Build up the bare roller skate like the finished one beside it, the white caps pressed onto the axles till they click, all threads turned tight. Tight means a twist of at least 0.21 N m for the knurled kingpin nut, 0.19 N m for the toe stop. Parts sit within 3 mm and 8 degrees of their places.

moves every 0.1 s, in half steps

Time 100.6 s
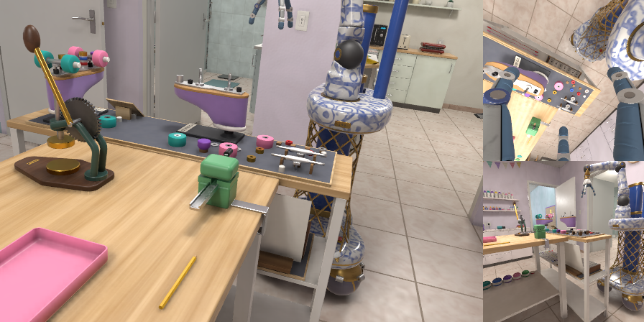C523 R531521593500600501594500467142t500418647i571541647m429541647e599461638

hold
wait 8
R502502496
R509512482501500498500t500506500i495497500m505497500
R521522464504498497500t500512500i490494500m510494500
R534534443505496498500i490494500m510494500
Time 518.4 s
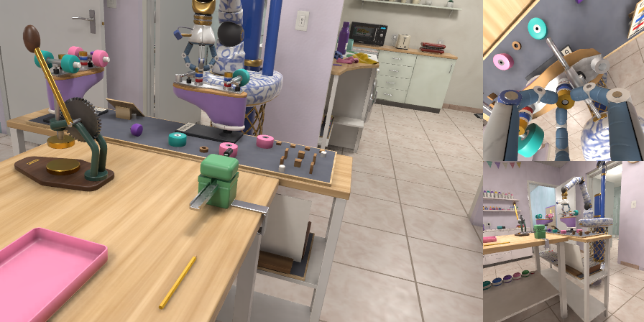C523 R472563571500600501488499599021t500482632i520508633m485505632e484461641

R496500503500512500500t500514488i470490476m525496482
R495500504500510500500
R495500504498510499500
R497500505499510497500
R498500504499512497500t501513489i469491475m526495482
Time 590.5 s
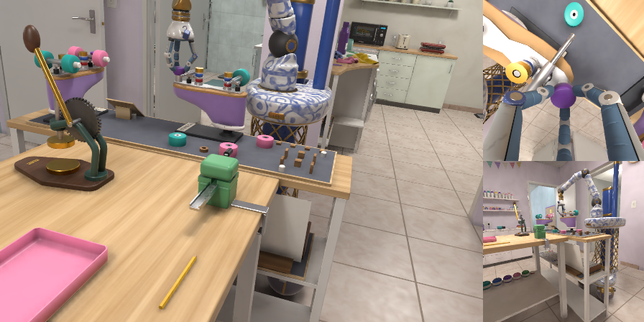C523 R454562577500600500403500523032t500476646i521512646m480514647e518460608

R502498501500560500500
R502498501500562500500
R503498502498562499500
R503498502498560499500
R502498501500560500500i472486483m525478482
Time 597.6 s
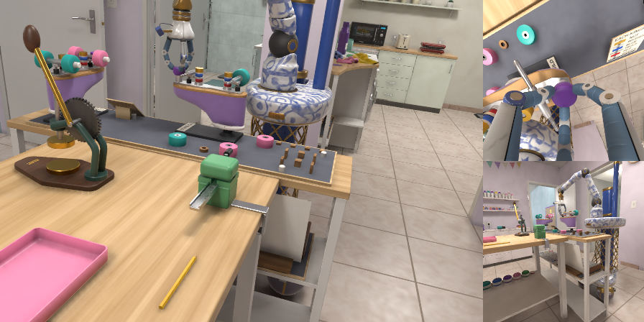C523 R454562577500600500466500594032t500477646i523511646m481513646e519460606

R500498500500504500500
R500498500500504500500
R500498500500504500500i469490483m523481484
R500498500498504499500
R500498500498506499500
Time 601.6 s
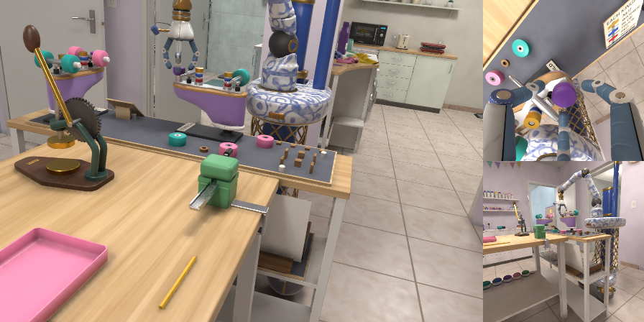C523 R454562577500600500495500600070t500456647i537521647m463522646e519460605

hold
hold
Rm499500500
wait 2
R500492500
R500476500
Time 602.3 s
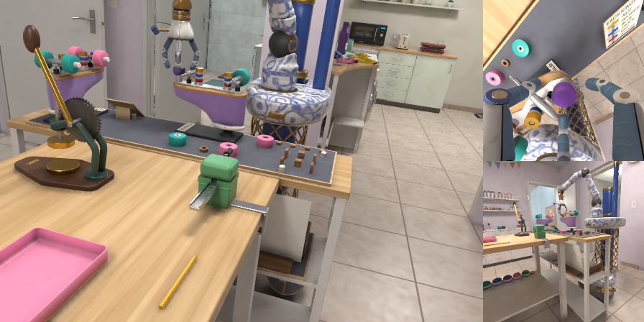C523 R454561577500600500495500600078t500453647i541524647m460524646e520460605

R502464497501492498500
R504462486505476499500
R505472473509460496500
R504484461511448493500
R506496455512442491500
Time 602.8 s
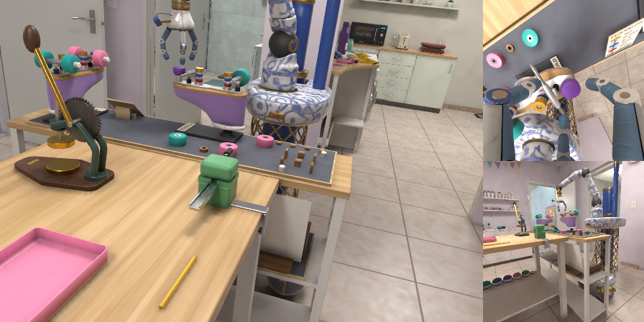C523 R455553572502600506467495594078t500453647i541524647m459524646e520460604

R508504454515438490500
R507510456513438489500
R507514456513438489500
R506516457514438487500
R504520461513438486500
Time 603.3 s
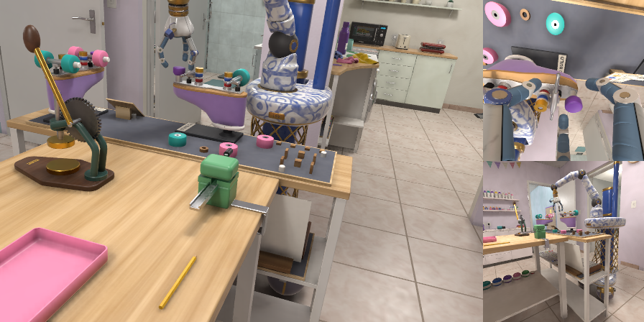C523 R457556560504597522419490558078t500453647i541524647m459524646e513466593

R503524463513440486500
R504526465514440485500
R503526467515440483500
R503528467515440483500
R505532468516440481500
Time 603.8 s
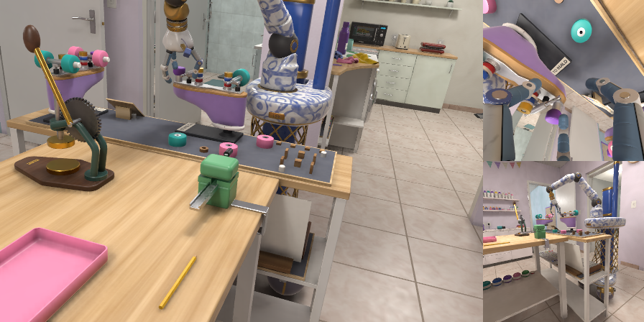C523 R458563550502593537400501502078t500453647i541524647m459524646e507474583

R507532469516440481500e477536468
R508532470517442480500e481536468
R509532473517442480500
R511534469518442478500
R511534469519444476500
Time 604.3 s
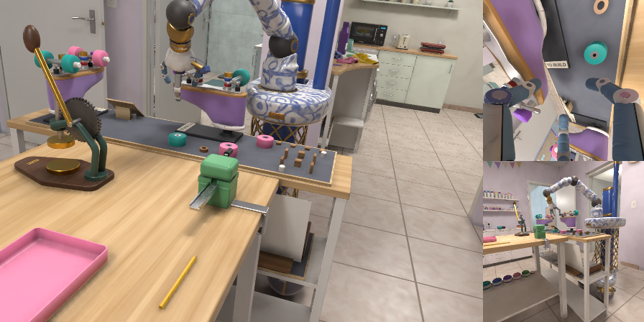C523 R460572542495585552417525450078t500453647i541524647m459524646e503485572

R510536471520444477500
R511536469520444477500
R514536469521444475500
R513538470524446475500
R514540471524448475500
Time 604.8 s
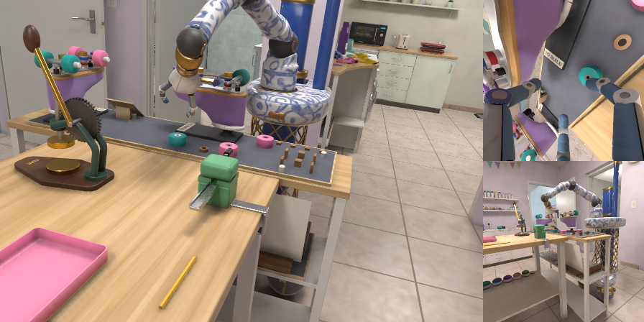C523 R462582534483576563462554425078t500453647i541524647m459524646e502498561

R514542471525448473500
R513542473527448474500
R511542474526452476500
R508540482524460479500
R505536491520466482500
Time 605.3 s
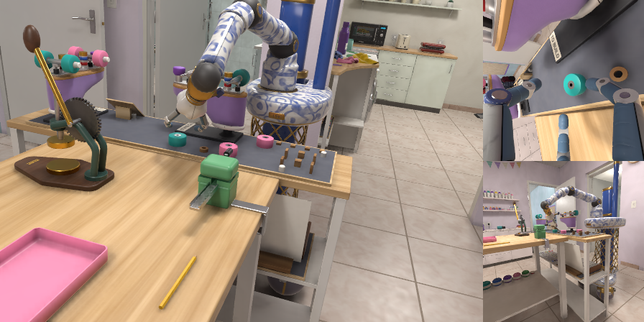C523 R465593527470565570512575435078t500453647i541524647m459524646e506514551

R500530500515474486500
R495524509510486492500
R494516510505492496500
R497510510
R499504506
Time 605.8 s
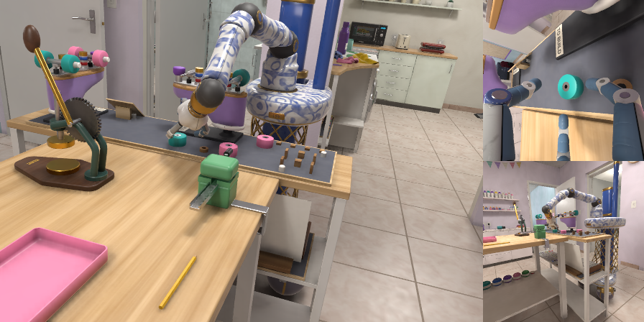C523 R464599528465561571526579445078t500453647i541524647m459524646e506517550

hold
hold
R500500500
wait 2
R489514515e483502509
R480528530e477502512
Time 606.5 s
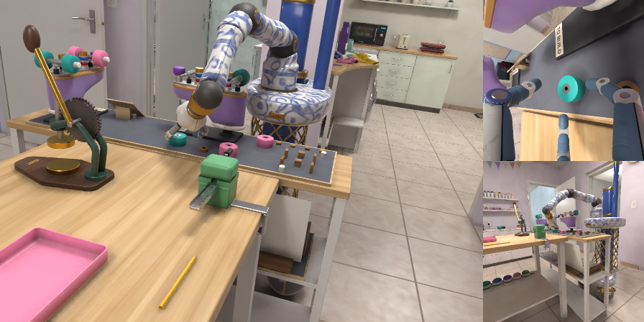C523 R463601531465561571526579445078t500453647i541524647m459524646e504517551

R477534535
R481532533
R488524525
R492514518
R494506510
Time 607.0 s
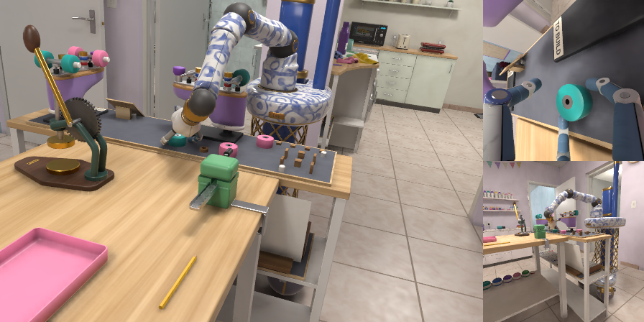C523 R459608538465561571526579445078t500453647i541524647m459524646e500518553

R497504505
hold
hold
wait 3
Rt500506500i495497500m505497500
Rt500511500i490494500m510494500
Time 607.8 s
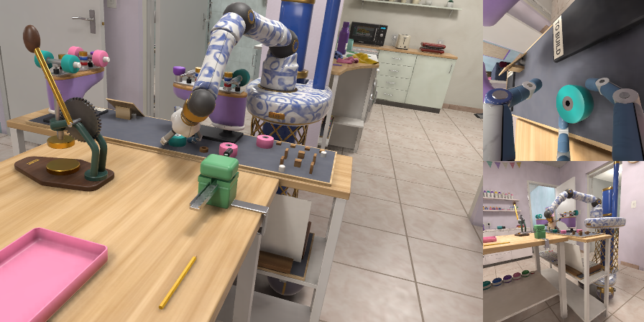C523 R458608538465561571526579445074t500456647i539523647m461523646e500518553

Rt500508500i493496500m507496500
Rt500513497i484491496m516491496
Rt500527490i466480484m534480484
Rt500540479i451472465m549472465
Ri451476464m549476464
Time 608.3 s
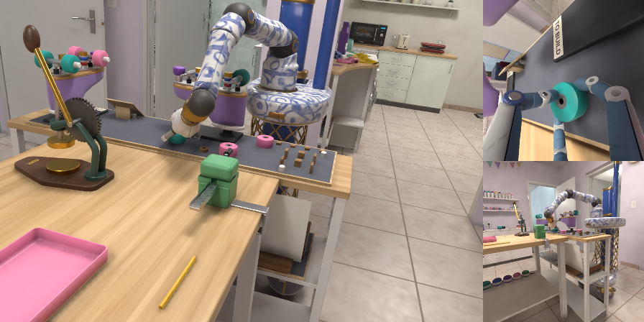C523 R458608538465561571526579445038t500486637i533508644m468508644e500518553

Rt500479508i499507502m501508502
Rt500472511i499509503m501509503
Rt500468511i498510503m501511503
Rt500488503i497507501m503508501
Rt500502500i494506500m505506500
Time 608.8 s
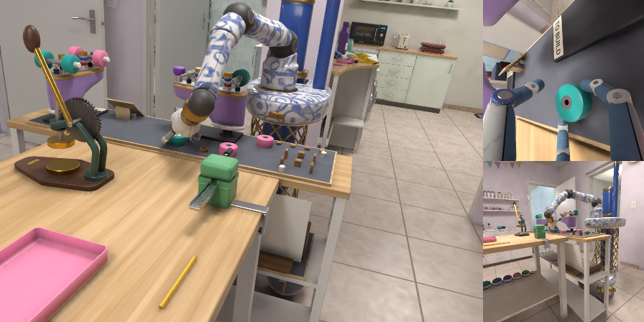C523 R458608538465561571526579445064t500458648i535519648m466519648e500518553

Rt500507498i493504499m506504499
Rm507503499
R500492500501498498500t500503499i492501498m508502498
R503478499503496495500t500501500m509500498
R511464497505490487500i491498498
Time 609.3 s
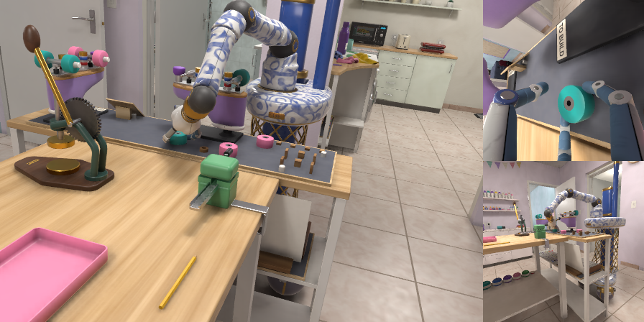C523 R459605538465561571530579447062t500465646i534523648m466523647e500516554

R522456494511482477500i490497498m510496498
R530458492516474468500i490496498m510495498
R538462490520466458500i489495498m511495498
R544464489522462455500i489494497m512494497
R544468489523462453500i488494497m513494497
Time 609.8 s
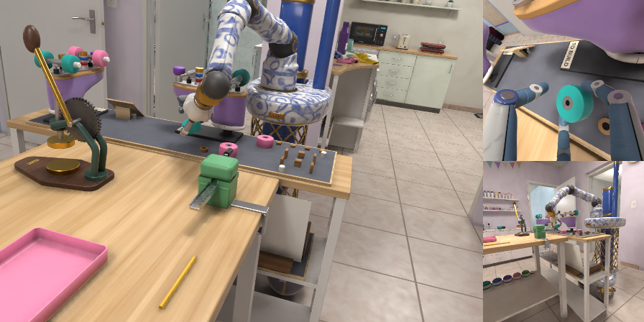C523 R469594536465561571569568475060t500465647i533520647m466520647e502508555

R544470489523462453500i488494497
R544474489523462453500i487495497m514495497
R544474489524462451500m515496497
R541474489524462451500i486496497m515496496e499498502
R541474489521462452500m516496496
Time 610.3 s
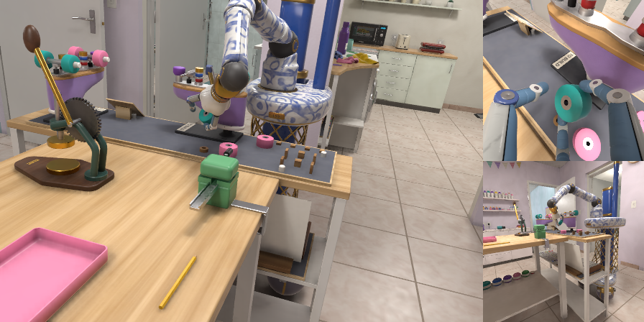C523 R481587532467561572594529518058t500465647i533517647m466517647e504505556

R541476489521462452500i485497496m517497496
R544474489523462453500e520492493
R546474490523462453500i484498496m518497495e534484490
R547472491520462454500i484498496e530482492
R548470493519466456500i483498496m519497495e529482494
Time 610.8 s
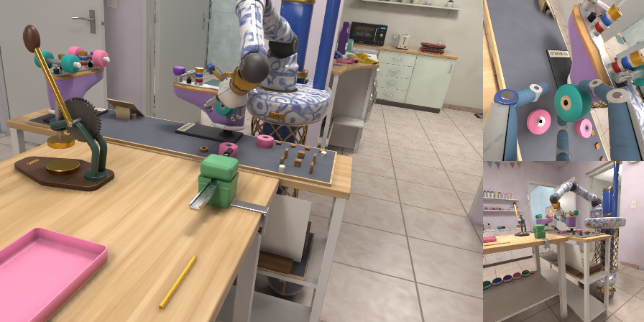C523 R494579529468561572583481553057t500465647i533517647m466517647e509502555

R546472497518470462500e530482497
R543472497515474467500i482498496m520498495e521484500
R535476500510482476500
R526482503507490483500i481498495m521498494
R517488503505494491500i481499495m522498494
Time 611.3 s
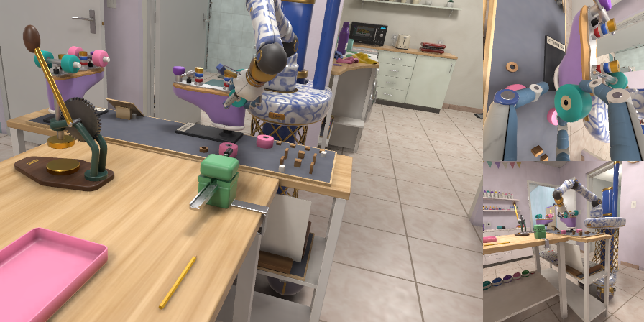C523 R503573529469560573564456563057t500465647i533517647m467517647e514498555

R511492502503496495500i480499495
Rm523498494
Ri479499495
Ri479499494m524498493
Ri478499494
Rm525498493
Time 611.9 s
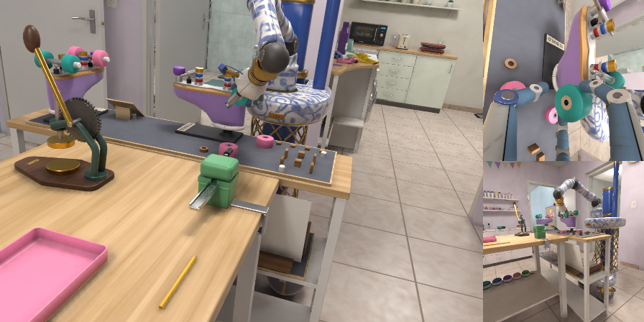C523 R504573530469560573562455564057t500465647i533518647m467517647e514497555

hold
Ri477498494m526498493
Ri477498493
Ri476498493m526498492
Rm527497492
Ri475498493
R491494504m528497491
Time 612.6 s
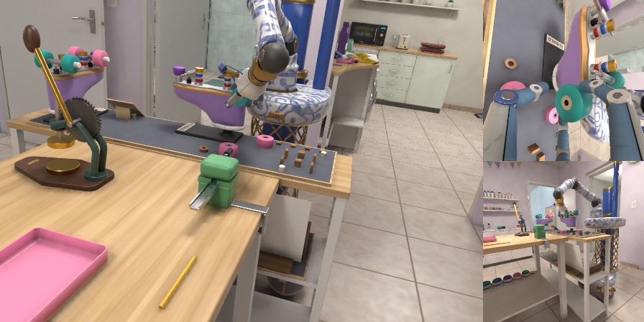C523 R504573530469560573562455564057t500465647i533518647m467518647e514497555

R471486506500502500500i474498492
R456478509500504500500m529496491e499484509
R448474509501504498500e498484511
R456476509i473497491
R466484510502502501500m530496490
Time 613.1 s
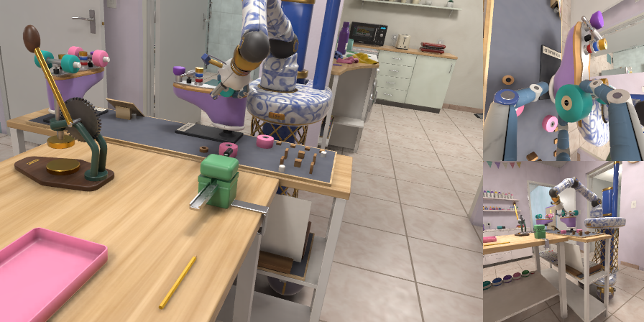C523 R492567532471560575564454562057t500465647i533518647m467518647e512494558

R482490510i472497491
R496496507m531496490
R501500505
Ri471497490m532495489
hold
hold
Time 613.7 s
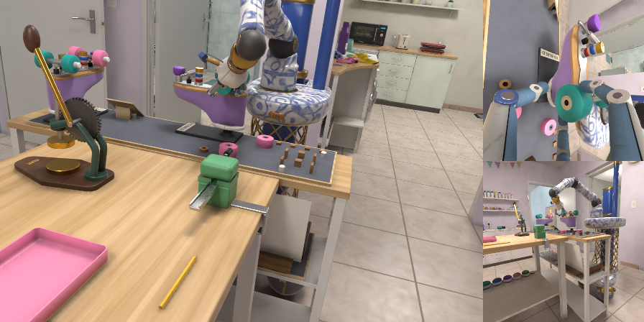C523 R491567534471560575564454561057t500465647i533518647m467518647e512493559

R501498503i470497490m533495488
Ri470496490
R502498504i469496489
R501500505m534495488
R501500505m534495487
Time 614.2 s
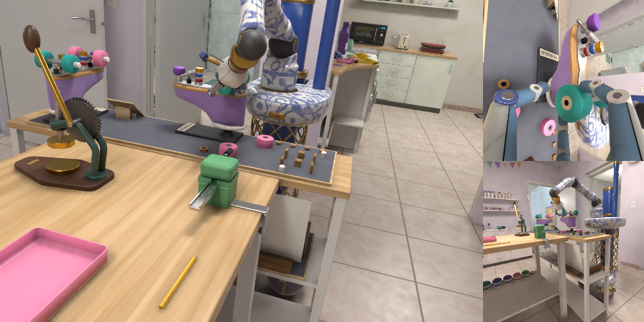C523 R492567535471560575564454561057t500465647i533518647m467518647e512492560

R501498505i468496489m535494487
R501498505
R501498505i467496488
R503498506m536494486
R504500509
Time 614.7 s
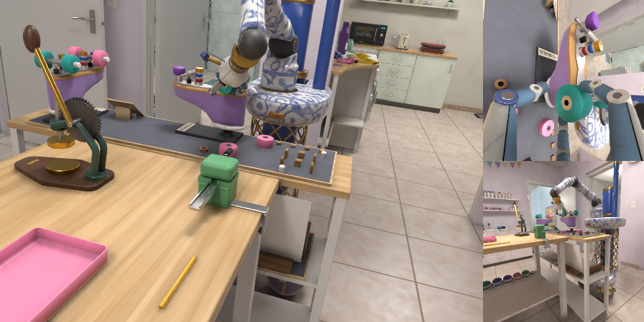C523 R492566536471560575564454561057t500465647i533518647m467518647e512491561

R504500509i466496488
R504498509i466496487
R503498511m537494485
R503498511i465495487
R504500509
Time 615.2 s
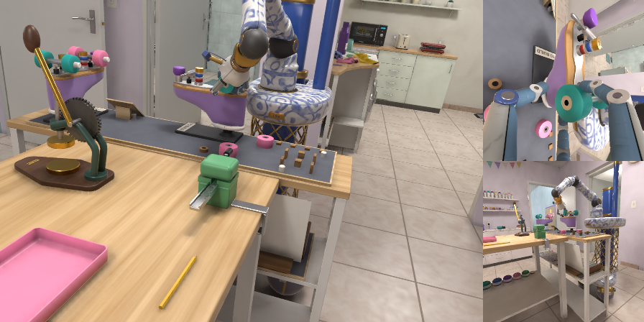C523 R493566539471560575564454561057t500465647i533518647m467518647e512489562

R504500509i465495486m538494484
R503498511i464495486
R503498511m538493484
R504500509m539493484
R504500509i463495485
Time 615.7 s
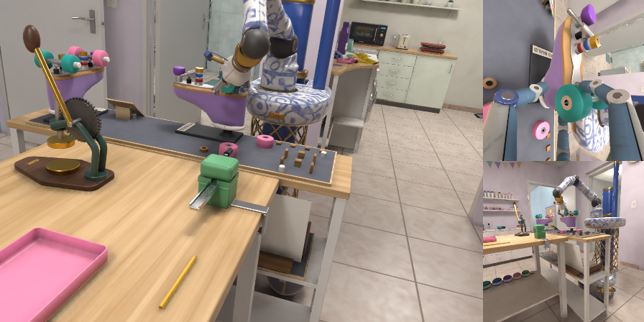C523 R494567542471560575564454561057t500465647i533518647m467518647e512487564

R503498511
R503498511i462495485m540493483
R503500511
R504500509i462495484
R502498508
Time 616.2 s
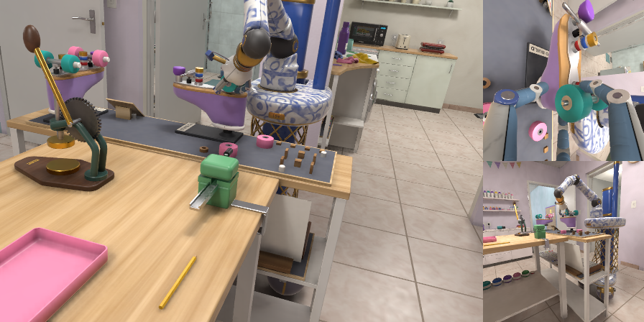C523 R495567545471560575564454561057t500465647i533518647m467518647e512485566

R503498506i461494484m541493482
R501498505
R501500505i460494483
hold
R502498501
hold
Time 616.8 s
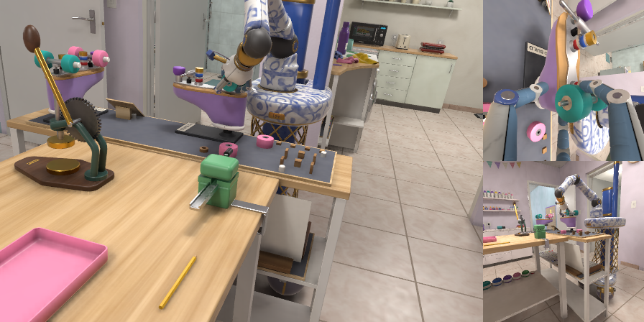C523 R496566546471560575564454561057t500465647i533518647m467518647e512484567

Ri459494482m542493481
hold
R502500501
R505500499i458494482
R508498498m542494481
R510498499i458494481
